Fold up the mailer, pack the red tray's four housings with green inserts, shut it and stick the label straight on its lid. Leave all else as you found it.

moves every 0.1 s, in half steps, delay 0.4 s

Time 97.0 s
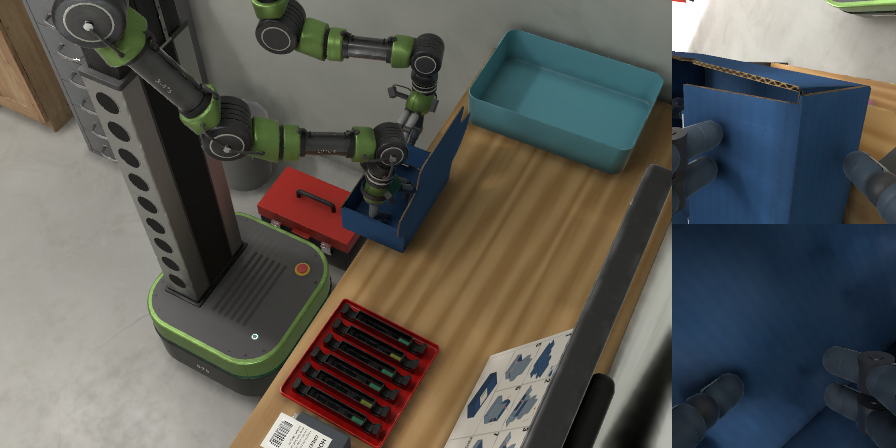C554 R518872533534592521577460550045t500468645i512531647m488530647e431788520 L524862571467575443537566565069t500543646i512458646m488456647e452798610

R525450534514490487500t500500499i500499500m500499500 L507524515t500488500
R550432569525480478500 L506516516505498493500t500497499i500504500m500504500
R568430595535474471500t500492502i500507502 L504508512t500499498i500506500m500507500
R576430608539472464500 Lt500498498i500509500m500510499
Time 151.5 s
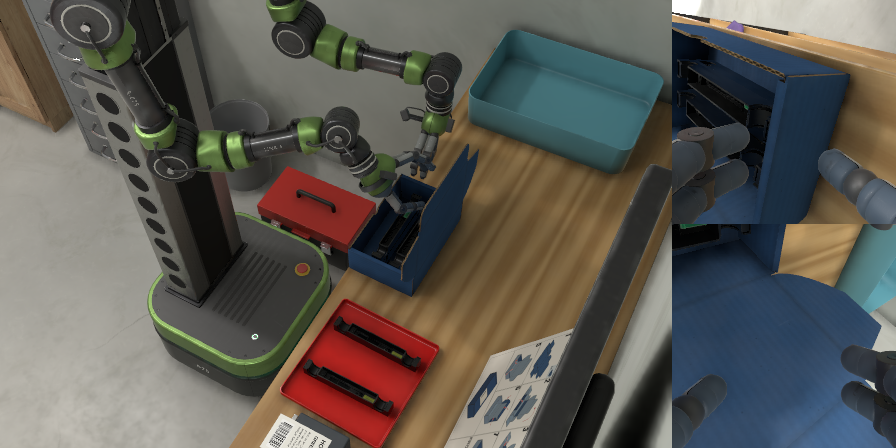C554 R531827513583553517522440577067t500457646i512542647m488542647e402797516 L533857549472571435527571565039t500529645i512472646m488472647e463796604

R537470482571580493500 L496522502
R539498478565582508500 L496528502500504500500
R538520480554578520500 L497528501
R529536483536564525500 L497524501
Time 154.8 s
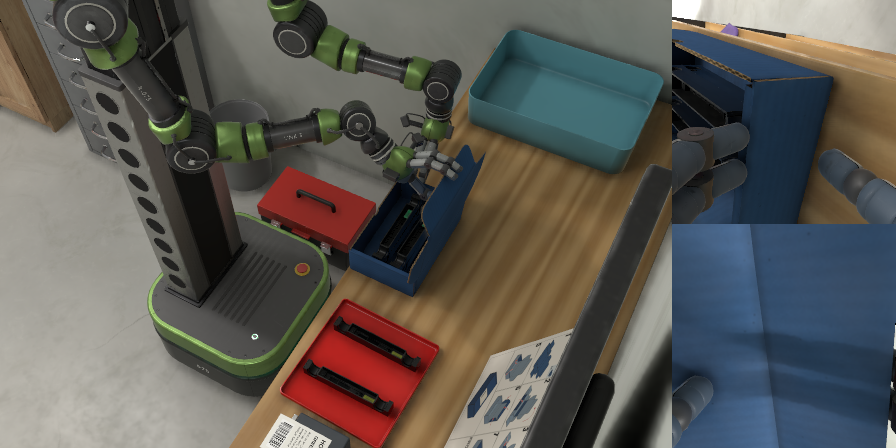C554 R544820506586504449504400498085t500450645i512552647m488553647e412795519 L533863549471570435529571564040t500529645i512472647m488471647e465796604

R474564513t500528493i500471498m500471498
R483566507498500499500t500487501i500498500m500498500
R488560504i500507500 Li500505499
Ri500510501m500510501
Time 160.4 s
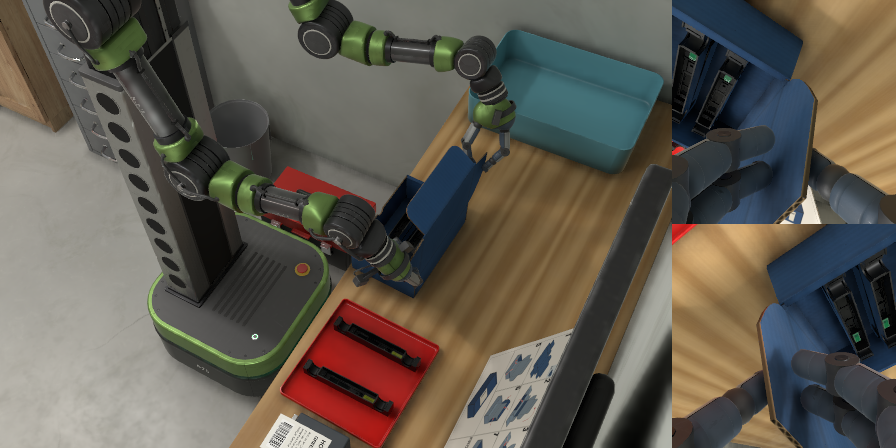C554 R522835467534584542446481582008t500489646i512512647m488517647e418792500 L564835533478584451597519488009t500513646i512487646m488487647e479790596

Rt500508497i500496498m500494498 Lt500499500i500500499
Rt500515493i500492495m500489496 Lt500493497i500503498m500505498
Rt500518491i500488494m500486495 Lt500490496i500505497m500508497
Rt500516491 Lt500492497i500503499m500506498
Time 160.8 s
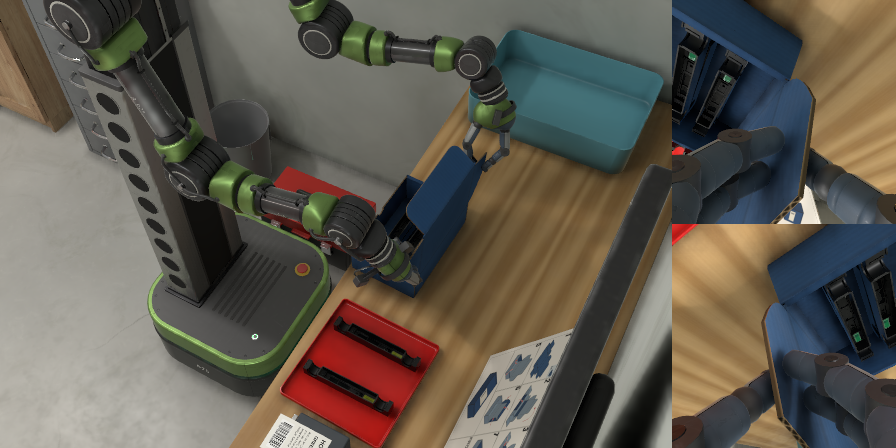C554 R522835466534584542446481582003t500492646i512508647m488518647e418792500 L564835533478584451597519488006t500512645i512492647m488486647e479790596

Rt500515492 Li500503499m500507498
Lt500493497i500504499m500509497
R496498502498504499500i500487494 L496498502500498500500t500491496i500506497m500510496
R486496510496518499500 L485498507502484497500t500489495i500507497m500511496
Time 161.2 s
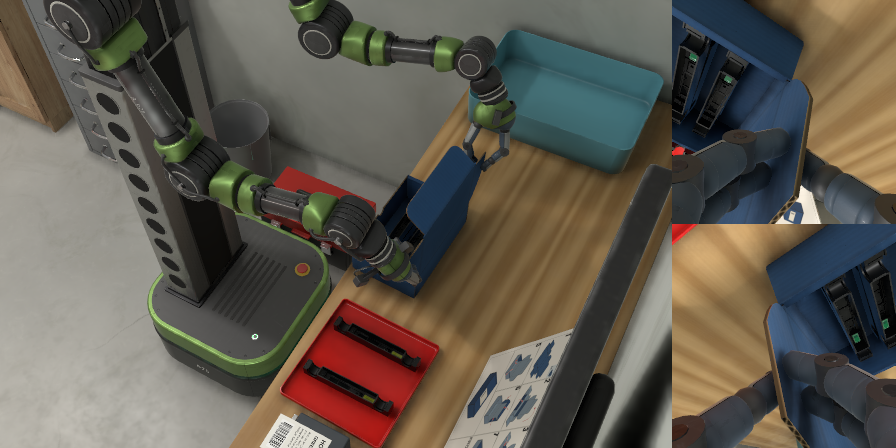C554 R522835467534584542446481582000t500496645i512507646m488516646e418792500 L564835533478584451597519488001t500509644i512495645m488487646e479790596

R475496519493534500500 L473498511503466495500t500488494i500507496m500512495
R468496529491550499500 L459498513503450492500t500487493i500508496m500513494
R465496537492558497500 L452496513501440491500
R469498542493564495500 L448496508498436492500t500487494m500513495
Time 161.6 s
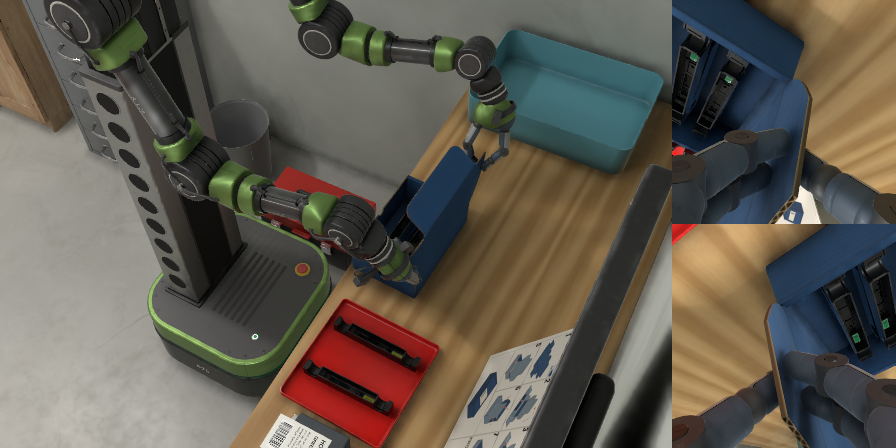C554 R522835467535584541447481583000t500496645i512507646m488516646e418792500 L564835533478584451598519488000t500509644i512496645m488487646e479790596

R476498545496566492500 L448498501496434492500
R486500544498566492500 L452500491493434495500
R495498543501566491500 L459500486492434497500t500486493i500508496m500509496
R498500542504562488500m500492497 L461500483488438496500
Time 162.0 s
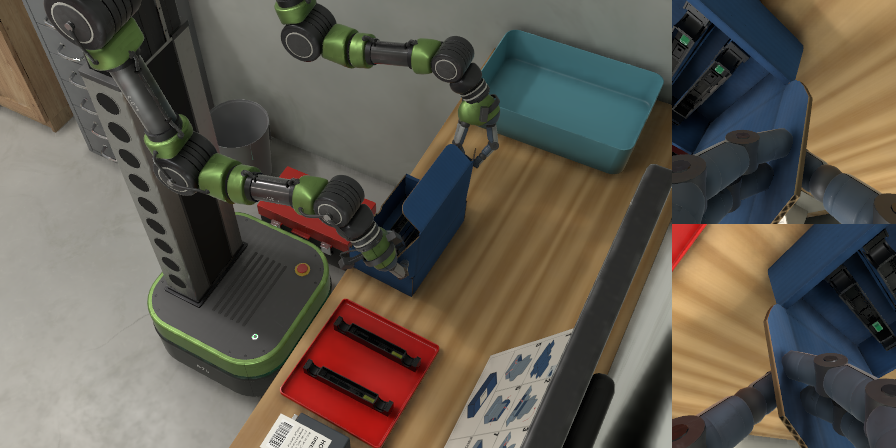C554 R518834470544586528470485594000t500495645i512507646m488515646e410795506 L559835535494586449598515514000t500508644i512496644m488488645e469794599

R496502544503558482500 L461502483483444493500i500511495m500506497
R493506546500552471500 L457506485475448487500
R490510546497548462500 L453510487468452480500
R484516545494540457500 L451516493464460475500t500486494i500513494m500504499
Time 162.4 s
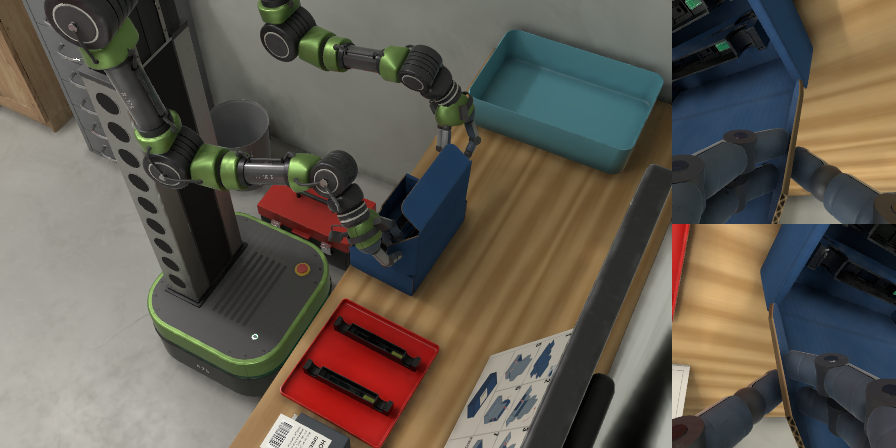C554 R515834476553584509504486599000t500495645i512508646m488512646e404797511 L552835535515584448587513547000t500508644i512495645m488492645e458797603

R480520542490532454500i500485493m500494498 L453520497463468469500
R477528537484520453500 L456528504465480463500
R474532533478510451500 L457534509465490459500i500515493m500503499
R473536528477502455500 L460536512471498461500
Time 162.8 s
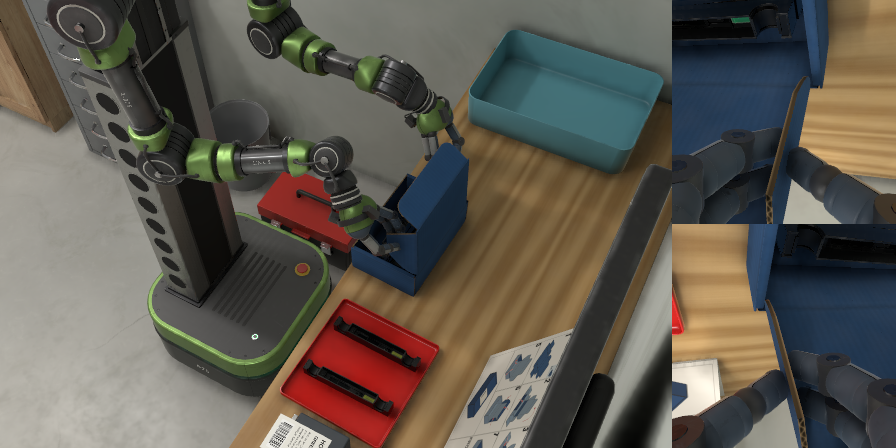C554 R515836482565575492530484594000t500495645i512509646m488511645e399798514 L547836533536575445572516568000t500508644i512494645m488493644e449798606

R476534525478498461500 L466536511475502463500
R479534520481496465500i500483492m500496498 L470534508479502466500
R481532516481498468500 L475534507481502468500
R483534515481498468500 L478534507483502469500
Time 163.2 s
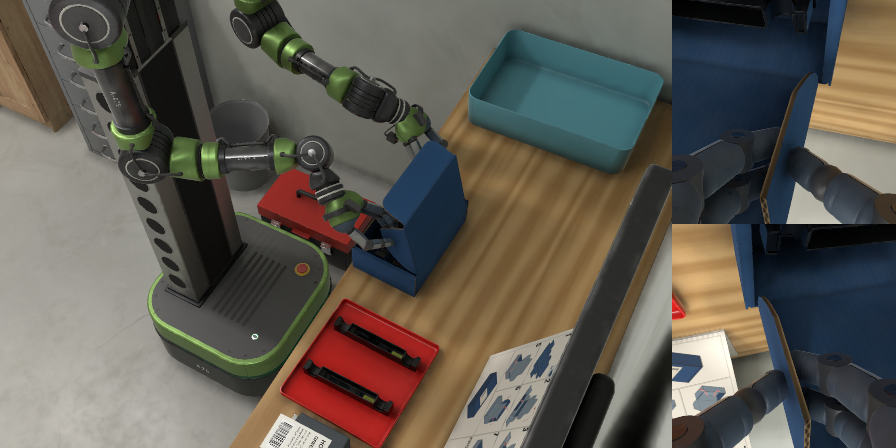C554 R511839487580556477538484591000t500495645i512509647m488511646e389798516 L541839534556555438566516573000t500509644i512493646m488493645e439798616

R484534513480498469500 L480536508483502469500i500516492m500502499
R484534513480498469500 L480536508482502470500
R485534511482498470500 L483536507480504469500
R486534510479496471500 L484536509484504467500
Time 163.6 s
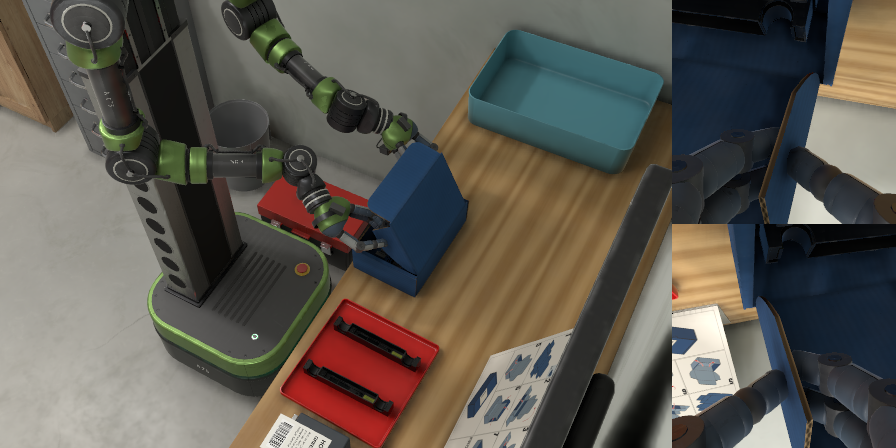C554 R508844489589537472535487593000t500495645i512509647m488511645e382798515 L537843536564537433568512572000t500509644i512493646m488493645e434797622

R487536505477496474500 L487536508487506466500
R487536505475494476500 L488538506491506467500
R489534505476494479500 L491536506493506468500
R494524505481496485500 L492526504494504477500
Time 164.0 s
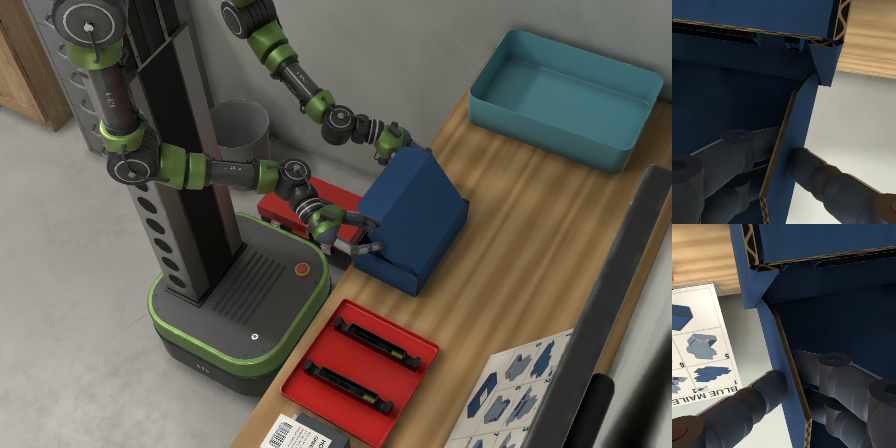C554 R506848491593521469533491594000t500495645i512509647m488511645e382798515 L535848538568521430570509571000t500509644i512493646m488493645e433797623

Li500517491m500502500
L496506499
hold
R499500502498498499500i500482491
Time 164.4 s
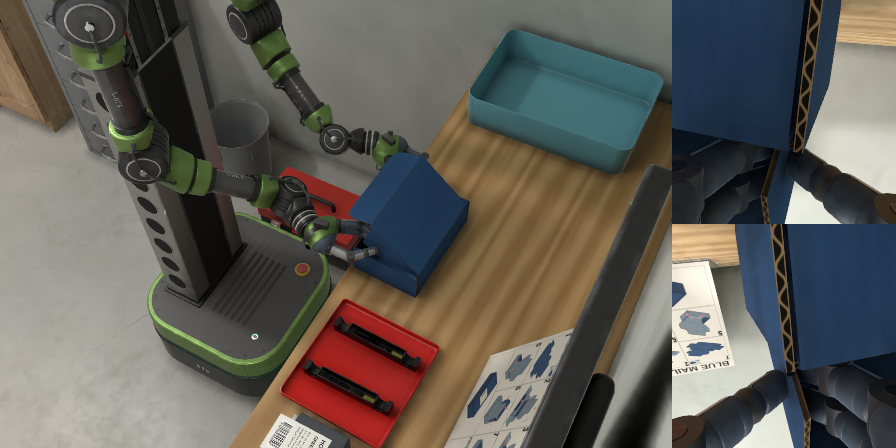C554 R503853491595503469531500595000t500495645i512509647m488511645e387798515 L534853539569503427573500569000t500508644i512493646m488493645e437798619

hold
hold
hold
Rt500518490i500479489m500494497 L498498499t500490495i500513493m500501499
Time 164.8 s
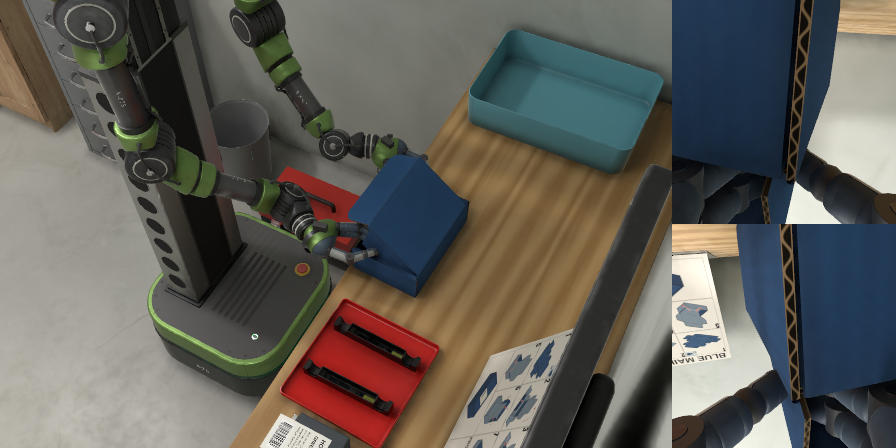C554 R503854491595500470530502595000t500495645i512509647m488511645e391798516 L533854540568499427573498568000t500509644i512493646m488493645e439798617

Rt500526484i500473485m500487494 L498496499t500496499i500505498m500501500
Rt500527482i500472483m500486493 L497496501t500501500i500499500m500499500
Ri500471483 L492496504t500502500i500498500m500498500
L480496518t500503500i500497500m500496500
L466498535t500503500i500496500m500495500
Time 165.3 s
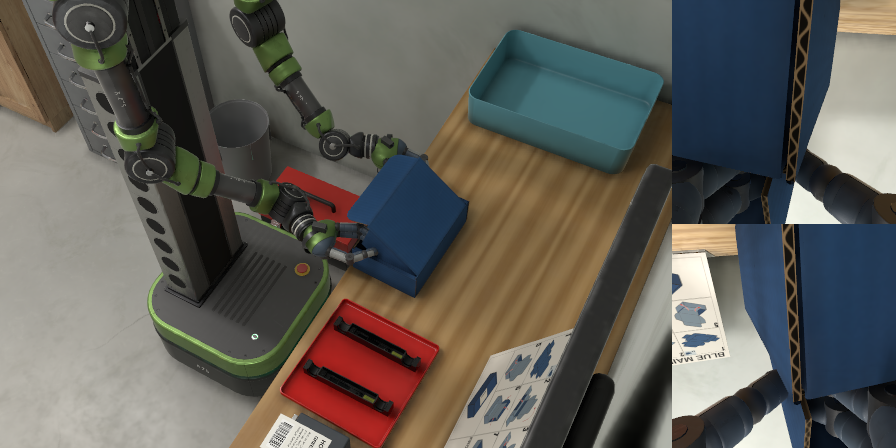C554 R503855491596499470530502596000t500495645i512509647m488511645e391798516 L533854540568499427573498568000t500509644i512493646m488493645e439798617

L447500556t500505500i500493501m500494501
L436500572502498501500m500495501
L449492591513490509500t500505500i500493500m500494501
L478482599525478520500t500504500i500495500
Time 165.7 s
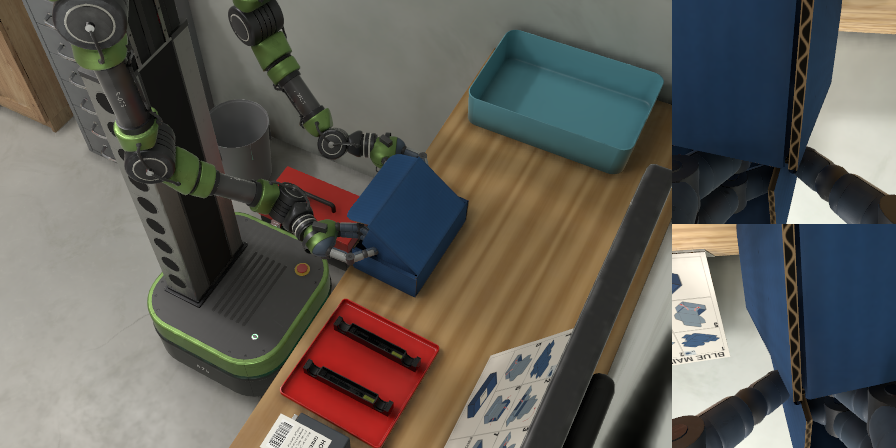C554 R503854491596499470530502596000t500496644i512509646m488511645e391798516 L532854541568499427573498568005t500513645i512491646m488490645e438798618

L518472583517470536500t500507500i500492500m500492500
L549464559499468548500t500504500i500495500m500495500
L566460528474470552500t500507500i500492500m500492500
L568458508458474551500t500504500i500496500m500496500
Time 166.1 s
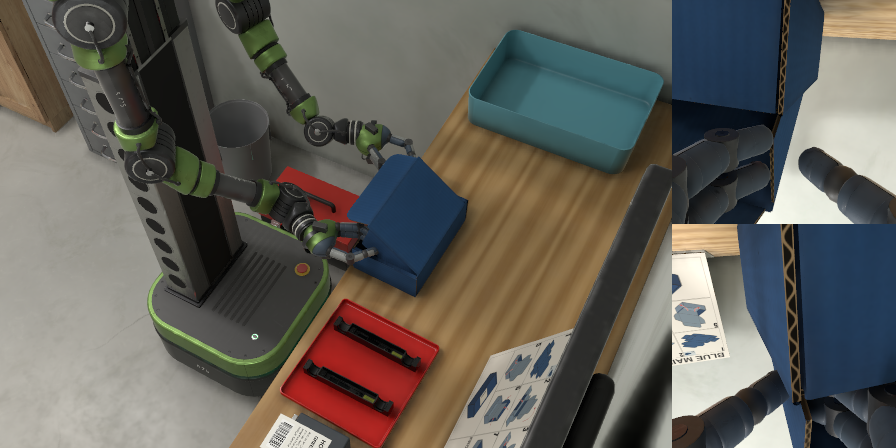C554 R503854491596499471530502596000t500496644i512509646m488510645e391798516 L524854552570504429571497570016t500518645i512484646m488484646e430796627

Rt500526484i500470482m500487494 L562458492444476549500t500507500i500492500m500492500
L559458482435478548500t500504500i500496500m500496500
L555462473433480548500t500508500i500492500m500492500
L554466460437488549500t500504500i500496500m500496500
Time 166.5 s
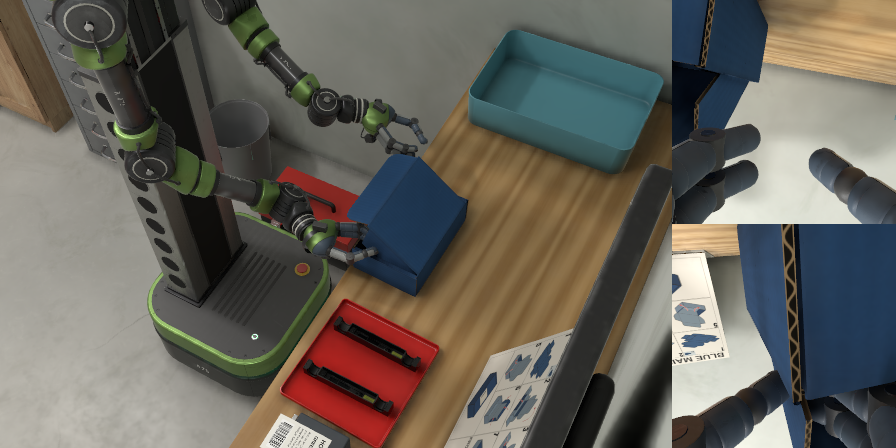C554 R503854491596499471530502596000t500496644i512509646m488511645e391798516 L531849562578522441558514581030t500524645i512477646m488477646e421794632

L550476442460506548500t500508500i500492500m500492500
L546484427486526541500t500504500i500496500m500496500
L537492419511546534500t500507500i500492500m500492500
L529498416527560524500t500504500i500496500m500496500
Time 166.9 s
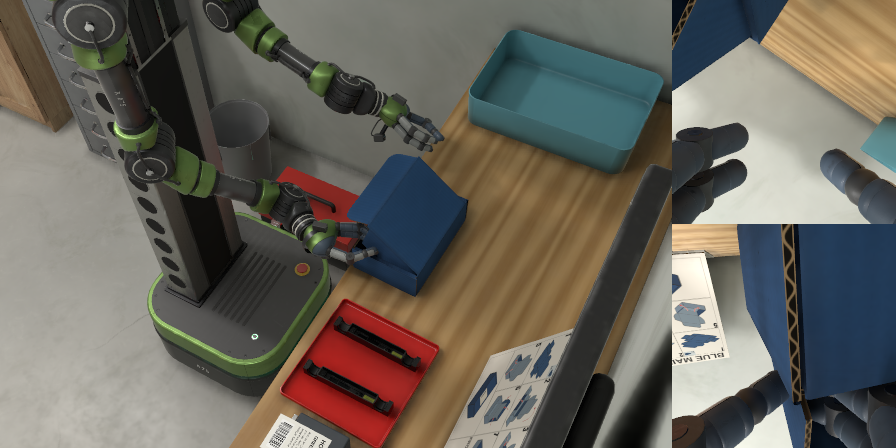C554 R503854491596499471529502596000t500496644i512509646m488511645e391798516 L540844560579523443542548577041t500530645i512471647m488472647e422795627

L522504418536570518500t500507500i500493500m500493500
L521508420540578513500t500504500i500497500m500496500
L519510423539584510500t500507500i500493500m500493500
Rt500525484i500469481m500487495 L519510423536590508500t500503500i500496500m500496500
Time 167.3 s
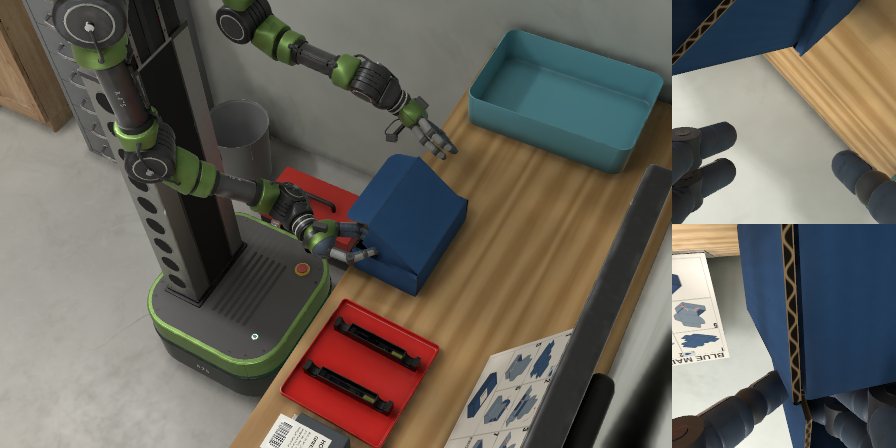C554 R503854491596499470530502596000t500496644i512509646m488511645e391798516 L548841548565535432534566566057t500537645i512464647m488464647e431797619

L515510423534596507500t500506500i500494500m500494500
L513512421530600506500
L509518421523604513500t500503500
L503526422513600524500
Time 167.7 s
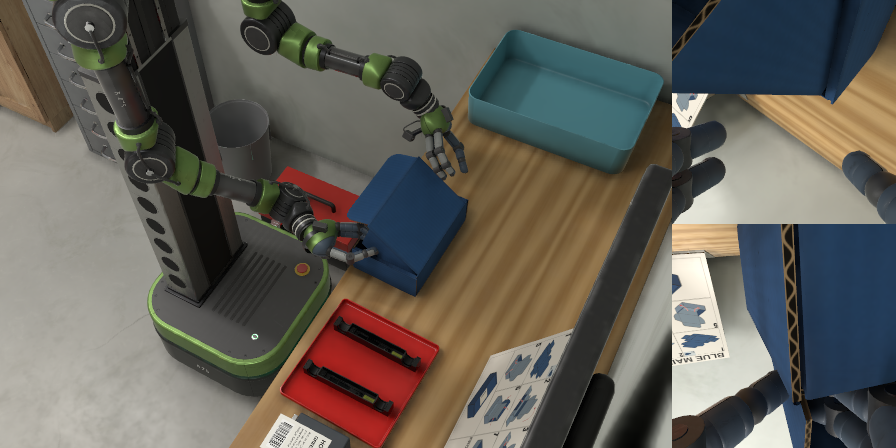C554 R503855491596499470530502596000t500496644i512509646m488511645e391798516 L551843535531554421556556560069t500544645i512458647m488458647e445798610

L491534435499576540500
Rt500521488i500474485m500490496 L479540454490548554500
R499498502t500508496i500489495m500496498 L472542481491522545500
R499494502t500499500i500501500m500501500 L472540498496506524500
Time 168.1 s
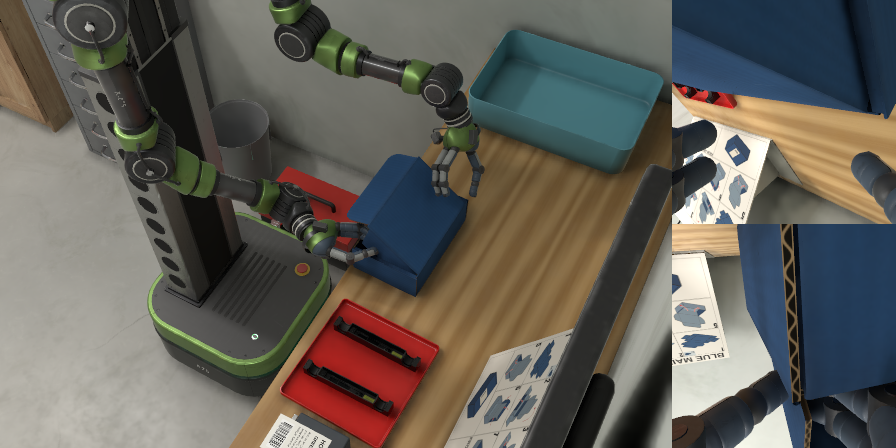C554 R503854491596499470530502596000t500496644i512509646m488510645e391798516 L551846522486566426579553531077t500548645i512454647m488453647e466795600

R496494502t500498500i500502500m500502500 L480528508
R491494503t500497500i500503500m500503500 L487516508
R473496508t500497500i500504500m500504500
R455498513t500490500i500505500m500507501
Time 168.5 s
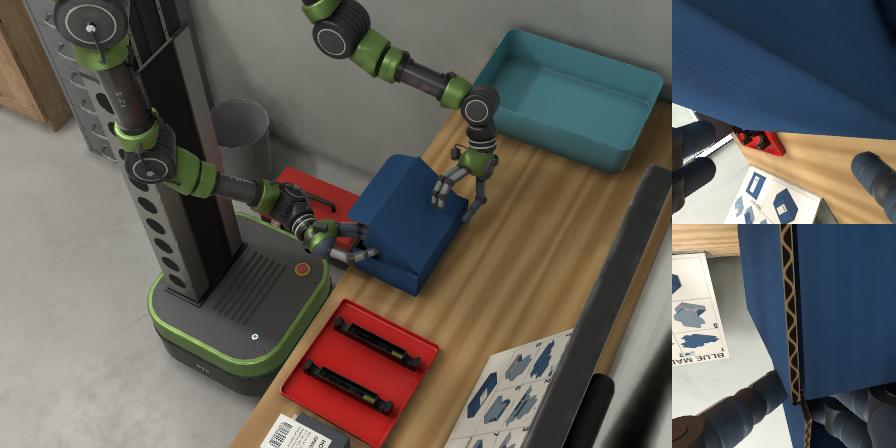C554 R503855491596499471529502596000t500496644i512509647m488511645e390798516 L549851515453557433571570509077t500548645i512453647m488453647e488784589

R428500520m500505501
R411500531m500501501
R414498562498496506500
R431492596499490512500i500499499m500498500 Li500502500
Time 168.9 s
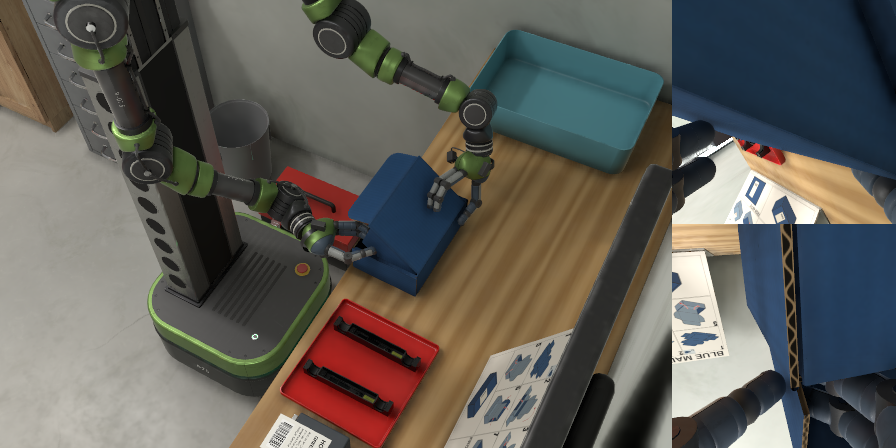C554 R501854492596499471529502596005t500492645i512514647m488514645e389798516 L547855516451555432568572509078t500548645i512452646m488453647e489783589

R457472621512492511500t500500501i500499500
R478452631528498505500
R500428626547510499500 Li500502500
R521410617561520496500
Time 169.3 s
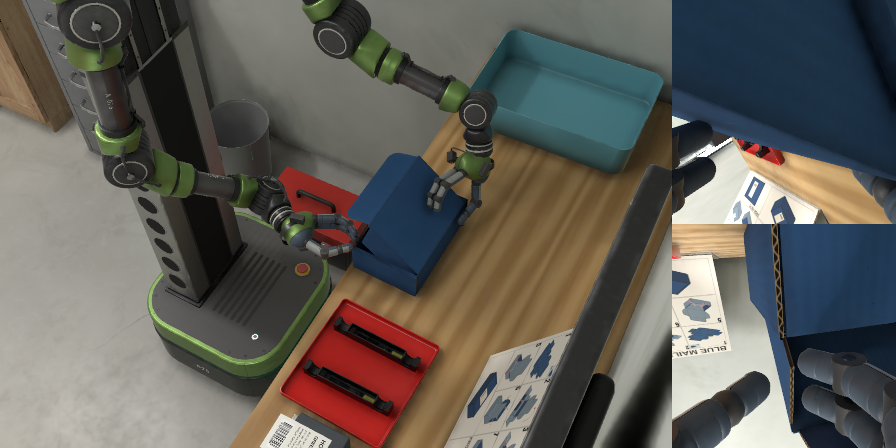C554 R489854499596501471529503596016t500483645i512517647m488517647e379798513 L547855516451555433568573509078t500548645i512452646m488453647e489783589

R553406600573524497500 Li500503501
R577412582579524501500
R587432560575518504500 Li500504501
R584454541565510504500
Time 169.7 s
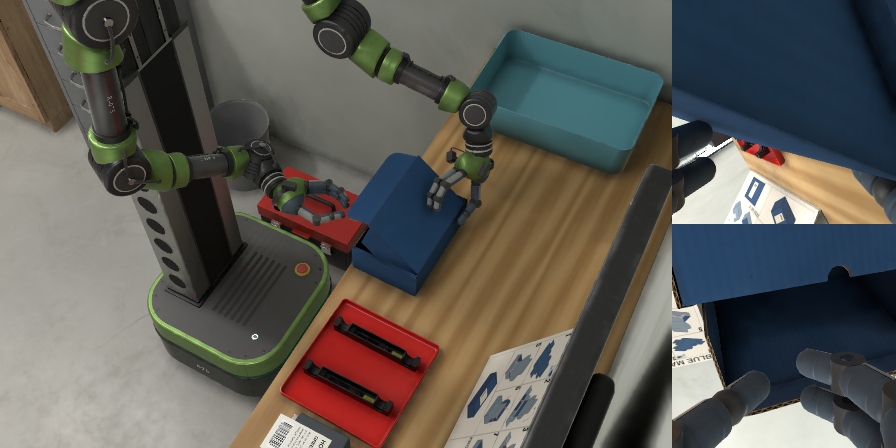C554 R486847518596507471529489595016t500483646i512516647m488516646e377797507 L546855516451555433568573509078t500548645i512452646m488453647e489783589

R569474526552506502500 Li500504500
R554486518540502501500 Li500505500
R534492511526502501500
R517496507514500500500 Li500505500
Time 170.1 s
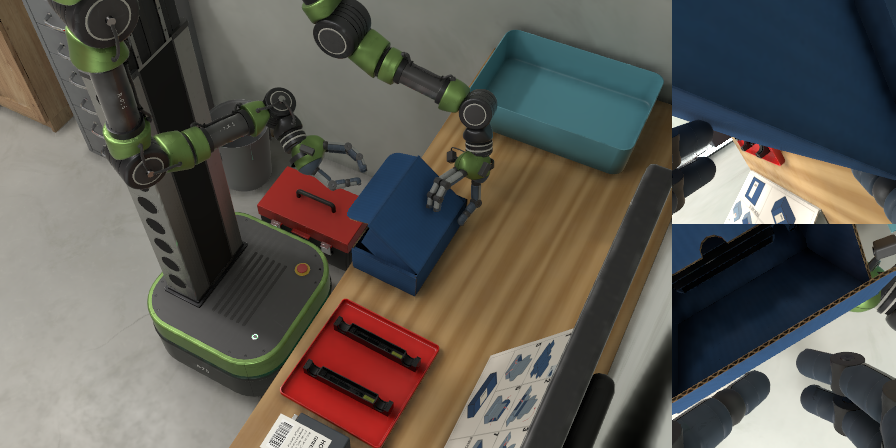C554 R497834530591520465540453579016t500483646i512516647m488516646e384798512 L547855516451555432568573509078t500548645i512452647m488453647e489783589

Li500505500
hold
R498498499 Li500506500
hold
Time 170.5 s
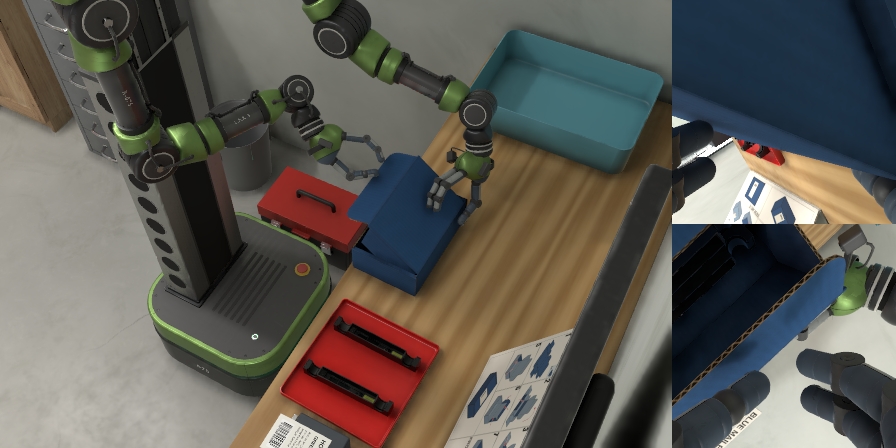C554 R506832533591528468542438566016t500483646i512516647m488516646e390798516 L547855516451555433568573509078t500548645i512452647m488453647e489783589

R498500499 L497500501499500497500
R498518503500498500500 L496502502502498494500
R497540505500496500500 L494502505505494489500
R498550503499488494500 L494502505507494490500
R501550498496482488500
R504544491495476482500 Li500506500
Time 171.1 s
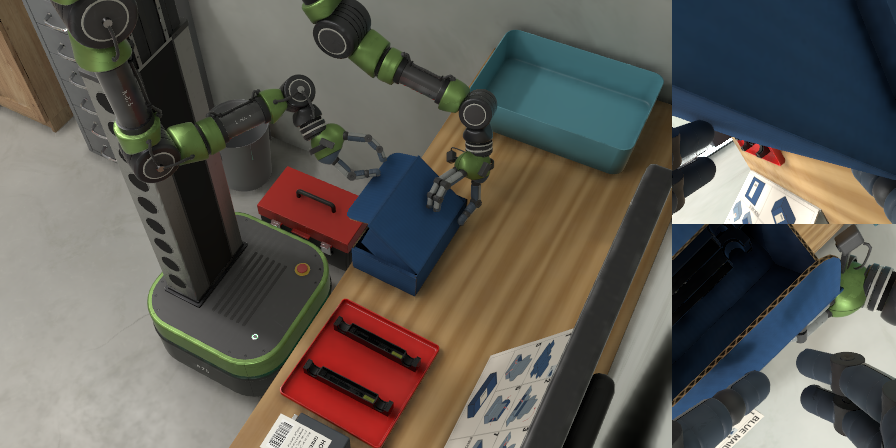C554 R506832533591528469542437565016t500483646i512516647m488516646e390798516 L546855516451555432568573509078t500548645i512452647m488453647e489783589

R509540487495472479500t500499500 L497500501i500506500
R513534485496470478500
R516530484496470478500t500498500
R519526484495470479500
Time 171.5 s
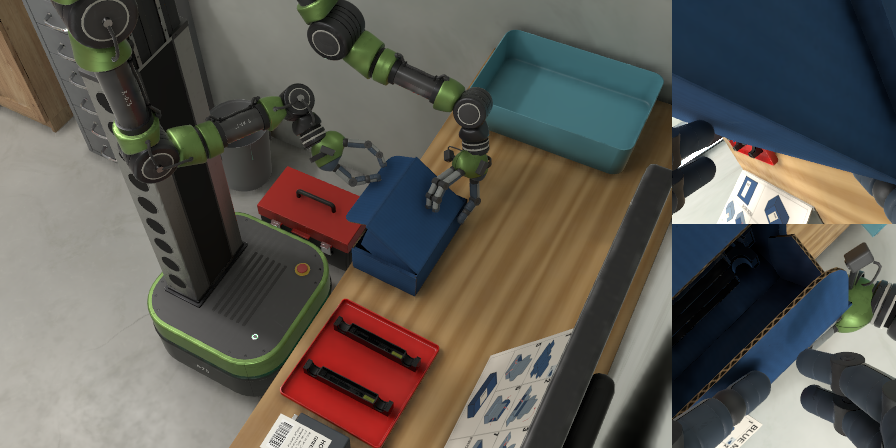C554 R507838533592527472539437567015t500484646i512516647m488516646e389798516 L546855517454558432570570512078t500548645i512452647m488453647e485786590

R520522482495472482500t500497501 L498500499501498498500
R514528487496478488500t500496501 L493504495508494488500
R503534495 L490506490516488477500i500503500
R497538501t500494502 L486508488523484470500
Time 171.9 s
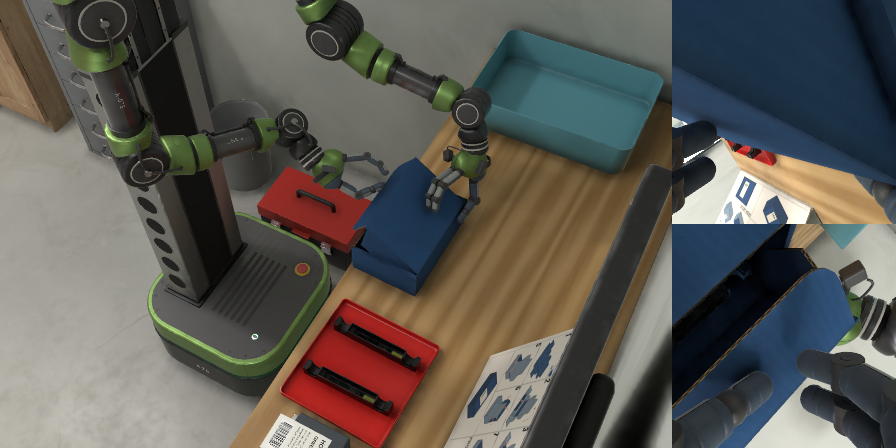C554 R509844531598514487519435574014t500485645i512516647m488516646e385798513 L546855517455559433571569513077t500548645i512454647m488453647e485786590

R495536504 L485510487523482470500
R494532505500502500500t500493502 L486510488522484472500i500502500
R494528505t500493502 L488510489517486475500
R494518505501506503500t500493502 L491510492515488479500i500502500
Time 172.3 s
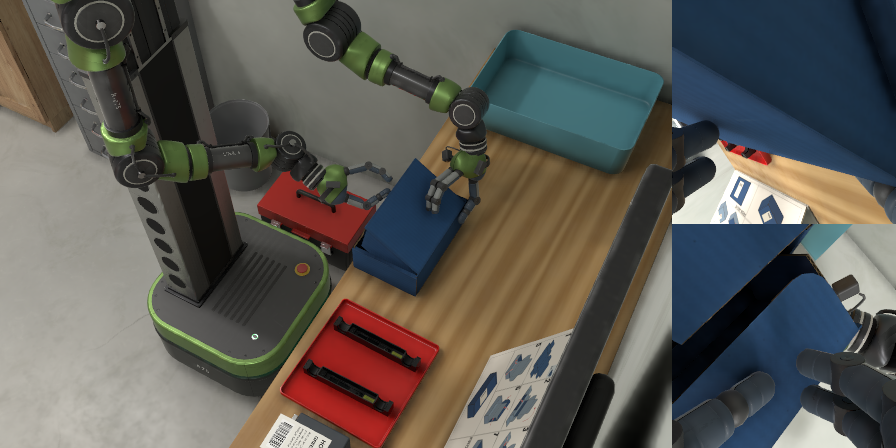C554 R511848529600506499504436577013t500486644i512516647m488516646e383798513 L546856516459563433573566517077t500548645i512455646m488453647e482787591

R495510504502506504500t500494502 L492508494513490482500t500498501i500502501
R496502502502506504500t500494502
R499500502 L492506497
R500498500t500496502 L494506498503498495500t500498500
